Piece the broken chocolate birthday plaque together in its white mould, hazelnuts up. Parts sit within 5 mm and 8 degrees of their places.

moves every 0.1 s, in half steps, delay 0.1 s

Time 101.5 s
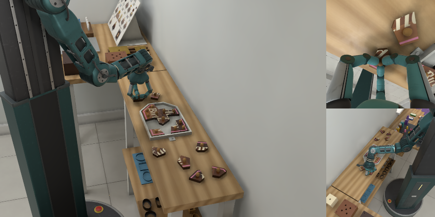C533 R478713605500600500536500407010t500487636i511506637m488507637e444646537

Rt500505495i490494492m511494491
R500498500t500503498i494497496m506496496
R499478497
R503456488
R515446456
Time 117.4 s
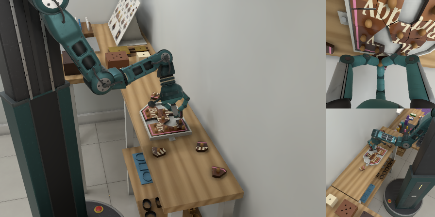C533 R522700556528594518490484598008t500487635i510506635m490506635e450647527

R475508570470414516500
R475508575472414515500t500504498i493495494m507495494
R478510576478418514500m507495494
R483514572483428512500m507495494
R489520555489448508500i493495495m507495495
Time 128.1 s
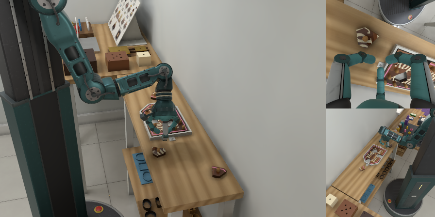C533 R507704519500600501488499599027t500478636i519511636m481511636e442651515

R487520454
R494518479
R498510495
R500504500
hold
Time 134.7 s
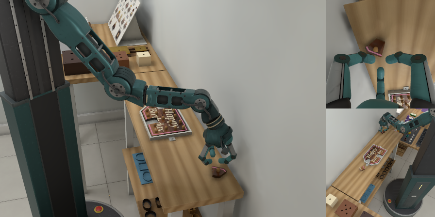C533 R553705485500600500408500539028t500478636i519511636m481511637e471637502

R513516486
R506510496
hold
hold
hold
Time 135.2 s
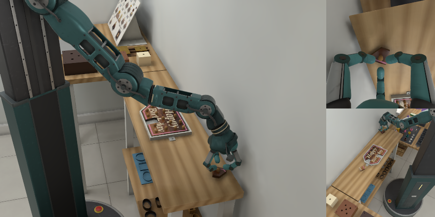C533 R556708482500600500408500539028t500478636i519511636m481511637e477632499

R500512500t500506500i495497500m505497500
R503522499t500511500i491495500m509495500
R503524499t500504498i496497497m505497497
R503520499t500499500i499499500m501499500
R498516499t500503500i497498500m503498500
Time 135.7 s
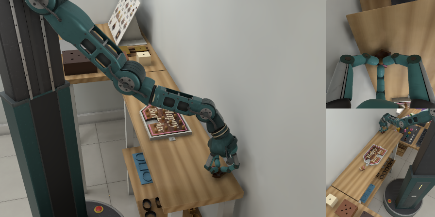C533 R557712482500600500408500539013t500485635i513507635m487507635e479630499

R498508499t500503501i497499502
R500502500t500504501
Rt500501498i496498497m504498497
R500504500t500505495i491495492m509495492
R500500500t500507493i489493490m511493490
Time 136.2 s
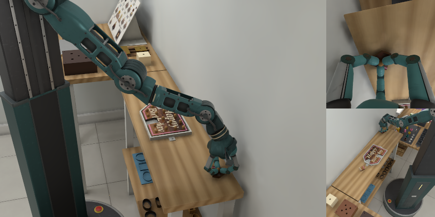C533 R556713482500600500408500539010t500487636i511507636m489507636e480629498

R497478501t500506496i491495493m509495493
R491454509500498500500t500505497i491495494
R473444542500492500500
R454452576500488500500
R443474603500484500500
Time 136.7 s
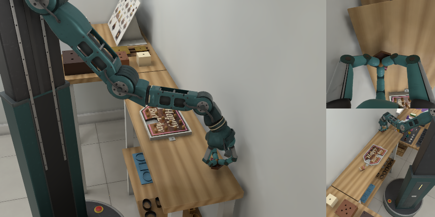C533 R553705487500600500407500536008t500488634i511506635m489506635e474635500

R443490612500482500500
R445500618499482502500
R448502617499482502500
R448502617502482501500
R445502618502482501500
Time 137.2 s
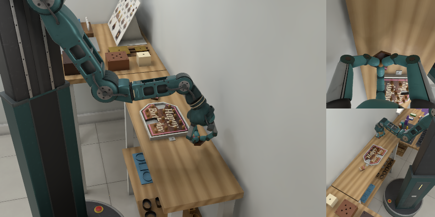C533 R539703516500600499402501522008t500488634i511506635m489506635e457646511

R445500618502482501500
R444500615500482500500
R444500615502482501500
R443500612502482501500
R443500612502482501500
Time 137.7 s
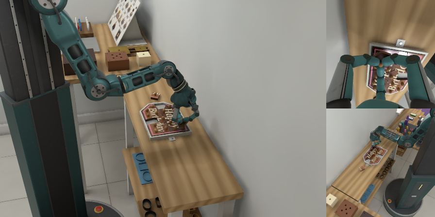C533 R525703545501600500400501506008t500488634i511506635m489506635e447649519

R440500613499482502500
R442500614500482500500
R443500612502484501500
R446504603502484501500
R453508588502486501500
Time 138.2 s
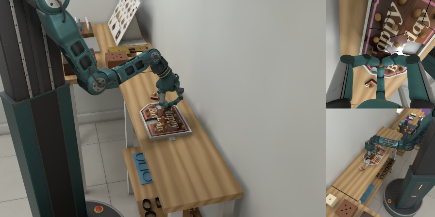C533 R510703574501600500400500491008t500488634i511506635m489506635e443649527

R468516560502490501500
R482522533
R491520514
R498510504
Rt500504498
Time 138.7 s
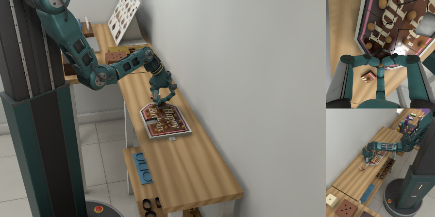C533 R504707586500600500401500485008t500488634i511506635m489506635e443647533

hold
R500500500
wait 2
R501504498500498500500
R503510499
R503516499
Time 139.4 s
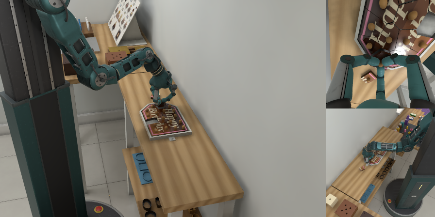C533 R504707585500600500401500484008t500488635i511506635m489506635e443647533

R502518501
R500518500
R500514500
R499508497
hold
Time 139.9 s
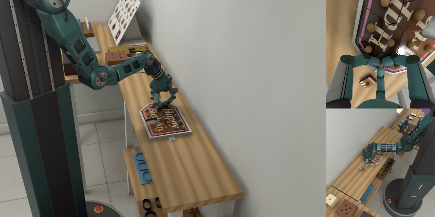C533 R504712585500600500401500484008t500488635i511506635m489506635e443647533

R500500500
hold
Rt500503498i494496495m506496496
R500502500t500501500i498499499m502499499
Rt500499500i501500500m499500500
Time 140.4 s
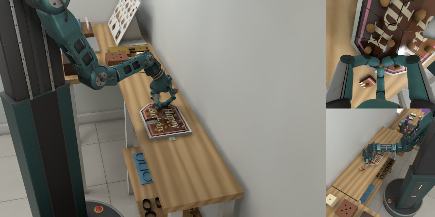C533 R504712585500600500401500484008t500488635i511506635m489506635e443647533

R500500500t500499500m499501500
R498498499t500498500i502501500m498501500
R500492500t500497500i502501500m498501500
R500486500t500494500i505503500m495503500
R499470506500498500500t500493501i506503501m494503501
R494460517500496500500i505503501
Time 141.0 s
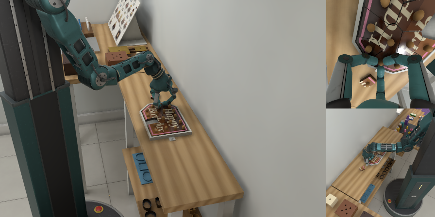C533 R505710585500600500401500484016t500483635i514508635m486508635e443647533

R486466556500486500500
R477486589500476500500
R472498602499472502500
R475502592500474500500
R481510566500480500500
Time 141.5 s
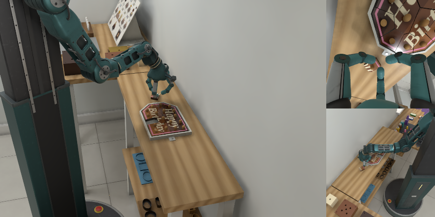C533 R500705600500600500405500470027t500478636i519511636m482511636e445643542

R489518537500488500500
R495516515
R500508504
R500504500
hold
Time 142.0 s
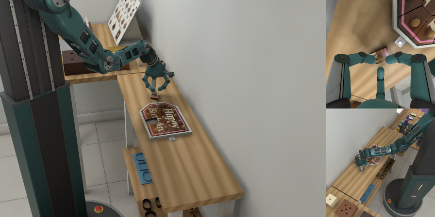C533 R498708610500600499408500461027t500478636i519511636m481511636e447639549

hold
hold
R501510498t500504500i498499500m502499500
R501520498t500506500i493496500m507496500
R501524498i491495500m508495500
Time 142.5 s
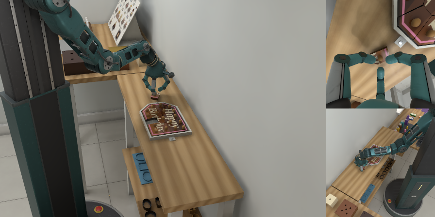C533 R498709610500600500408500461026t500479636i518511636m482511636e447639549

R501520498t500504500i496498500m504498500
R500514500t500503500i496498500m504498500
R500508500t500503500
Rt500501500
Rt500503497i495497496m505497496
